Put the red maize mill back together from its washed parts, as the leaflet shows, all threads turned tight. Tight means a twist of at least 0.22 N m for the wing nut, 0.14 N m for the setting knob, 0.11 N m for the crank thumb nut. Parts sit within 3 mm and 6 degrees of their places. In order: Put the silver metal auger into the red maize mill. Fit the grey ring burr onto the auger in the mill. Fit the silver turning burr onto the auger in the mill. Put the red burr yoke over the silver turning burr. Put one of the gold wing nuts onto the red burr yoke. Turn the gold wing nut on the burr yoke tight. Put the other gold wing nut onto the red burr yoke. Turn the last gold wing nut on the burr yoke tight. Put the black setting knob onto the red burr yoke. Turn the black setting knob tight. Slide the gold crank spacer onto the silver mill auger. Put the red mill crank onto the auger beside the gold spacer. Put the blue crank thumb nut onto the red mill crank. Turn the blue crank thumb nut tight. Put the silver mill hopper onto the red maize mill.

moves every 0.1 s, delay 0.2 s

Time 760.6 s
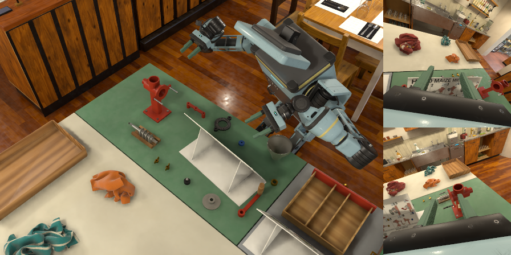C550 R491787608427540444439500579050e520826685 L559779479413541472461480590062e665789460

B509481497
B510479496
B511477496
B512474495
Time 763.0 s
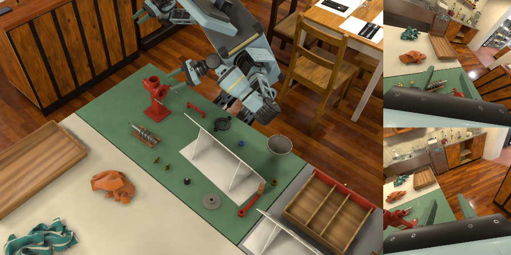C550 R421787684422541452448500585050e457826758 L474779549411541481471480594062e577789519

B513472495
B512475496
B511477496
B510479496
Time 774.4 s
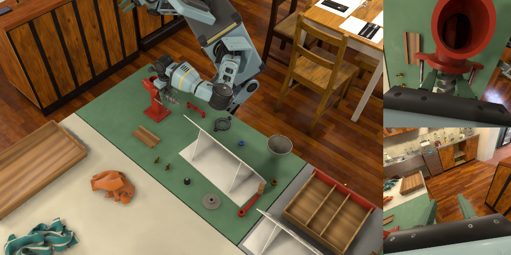C550 R401787709420540455451500587050e441826780 L470832577500600499570501572044e534791539

L496498504
L497498504
L497498503
L496498503
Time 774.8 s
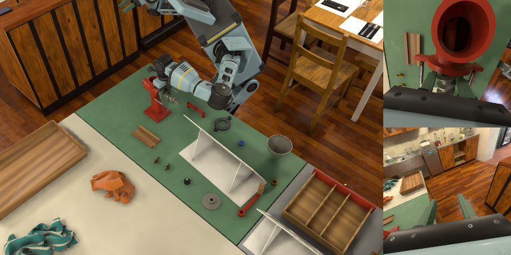C550 R401787709420541455451500587050e441826780 L468832579500600499570501572044e532791539

L496498504
L500498500
hold
hold
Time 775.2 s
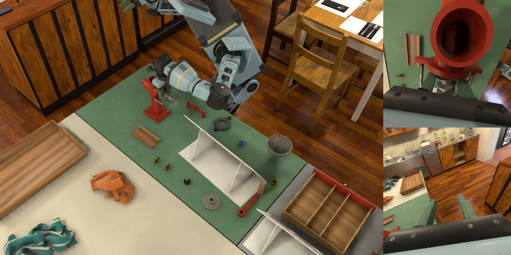C550 R401787708420540455451499587050e441826780 L468832579500600499570501572044e532791539

hold
hold
hold
L501497502501496499500
L502497502501492499500
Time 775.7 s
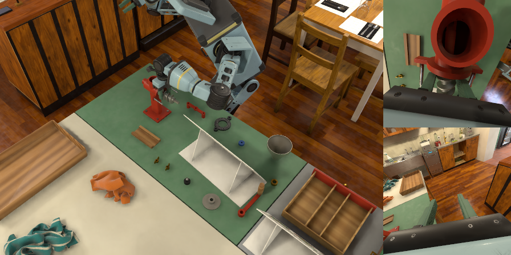C550 R401787709420541455451500587050e441826780 L468832579500600499570501572044e532791539

L502497501500490500500
L501497500500489500500
L500496498500487500500
L500497497500486500500
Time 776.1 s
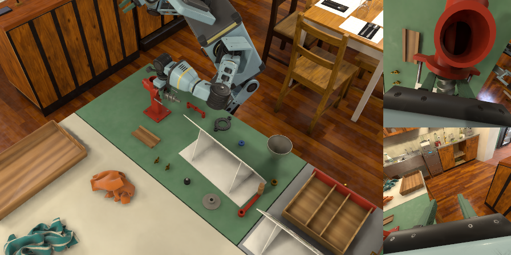C550 R401787709420540455451500587050e441826780 L469832580501600500560499580044e532791539

L500498497499486501500
L500498498499487501490
L499499498500491500460
L499498498500497500490
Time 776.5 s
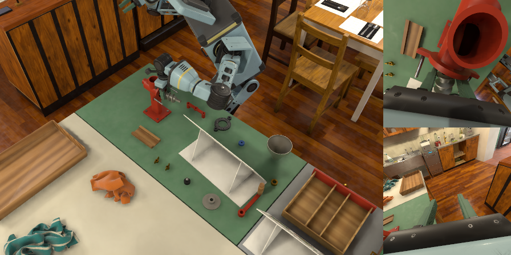C550 R401787709420540455451500587050e441826780 L469832580501600500546500589046e532791539

L498498497499505500490
L498498498499512501490
L499498499500515501500
L500498499500514500500
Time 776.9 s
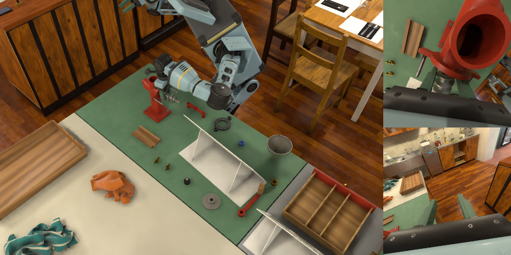C550 R401787708420541455451500587050e441826780 L469832579501600500552500585045e532791539

L500498499500509500500
L500498500500503500500
hold
hold
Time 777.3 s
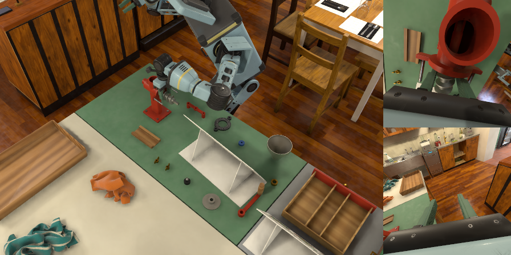C550 R401787709420541455451500587050e441826780 L469832579501600500563500577045e532791539

L500497501498502498500
L501496501495505494500e487492505
L500496501495506493500
L498496502
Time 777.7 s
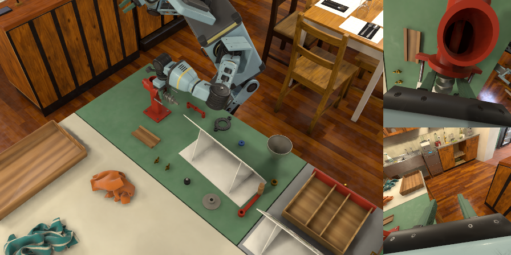C550 R401787709420540455451500587050e441826780 L469831579505600496566500575045e530790540

L498498503
L498498503
L497498503501501501500
L497498503502501503500
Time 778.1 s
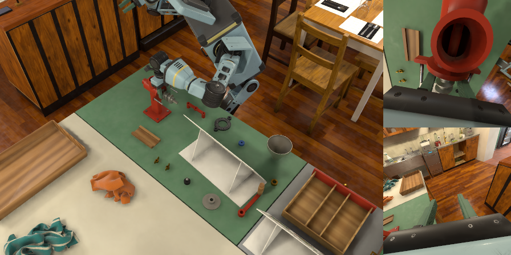C550 R401787709420540455451500587050e441826780 L468831580508600494568499573045e526789541

L498498502503500504500
hold
hold
hold
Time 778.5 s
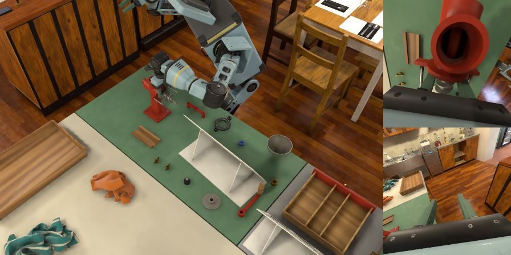C550 R401787709420540455451500587050e441826780 L467831580504600497569499573045e528790540

L500500500500500500513
hold
hold
hold
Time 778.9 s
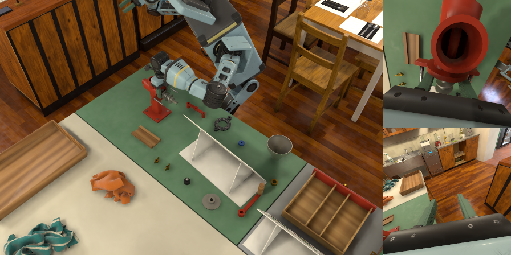C550 R401787709420540455451500587050e441826780 L467831580504600497569499573058e528790540

L505501496
L514503488500499501500
L521504482501498502500
L523504480
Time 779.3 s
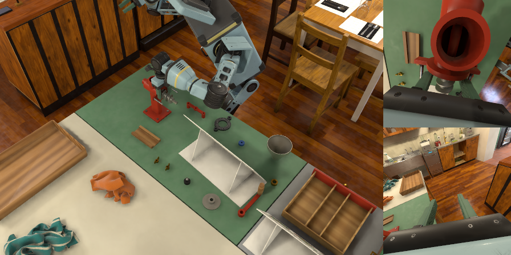C550 R401787709420541455451500587050e441826780 L470832578503600497568500573058e532791539

L522503481501499501500
L522503481501498501500
L517503486501498501500
L508502493
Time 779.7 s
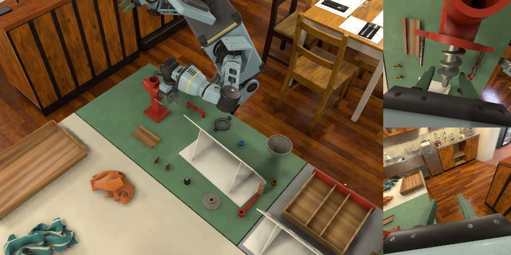C550 R401787709420540455451500587050e441826780 L480833570501600499566500575058e547794537

hold
hold
L500499500500500500460
L500499500500500500460
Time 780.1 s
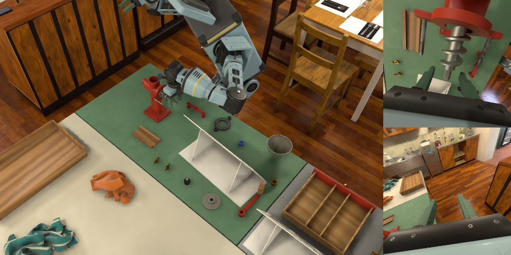C550 R401787709420540455451500587050e441826780 L482834568501600500566500575058e550794537

L500500500500500500460
L500500500500500500460
L500500500500500500470
hold
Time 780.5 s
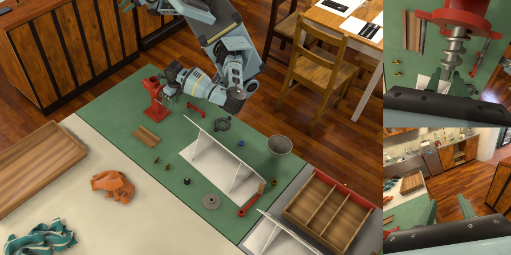C550 R401787709420540455451500587050e441826780 L482833568501600500566500575016e550794537

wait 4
L499499501499501499500
L498497501498501497500
L498496501497501496500
L497496502497502497500
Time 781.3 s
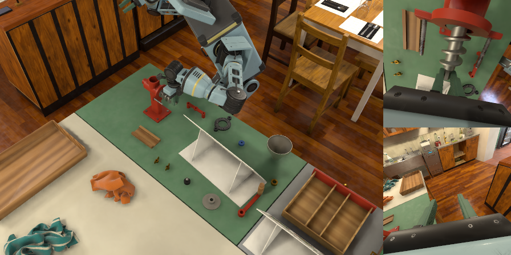C550 R401787709420540455451500587050e441826780 L482833568502600499566500575016e548794537

L496498503
L495499505
L494500507
L499500501500500500500
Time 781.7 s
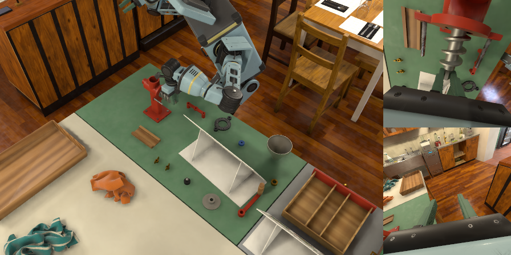C550 R401787708420540455451500587050e441826780 L481832568506600495567500574016e544793537

L503500498500500500500
hold
hold
hold
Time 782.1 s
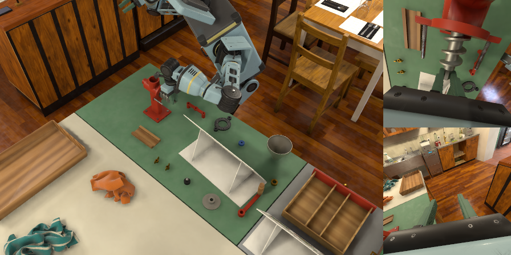C550 R401787709420540455451500587050e441826780 L480832568505600495567500575016e545793537

hold
hold
L500500500501501500500
hold
